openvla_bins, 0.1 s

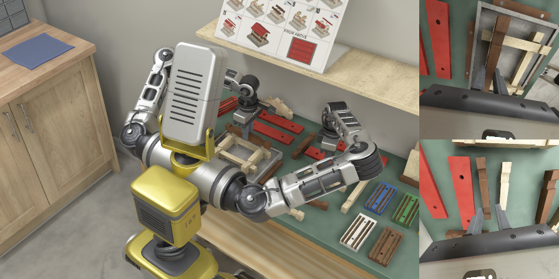R 402 69 1596, 4 75 67, -40 62 -67, 28. L 136 -19 1682, 4 75 66, -62 54 -57, 17. Base. Camera 1198, -4 -75 -66

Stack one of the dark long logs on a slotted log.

133 132 129 129 132 132 66 128 128 128 128 128 128 1 128 128 128
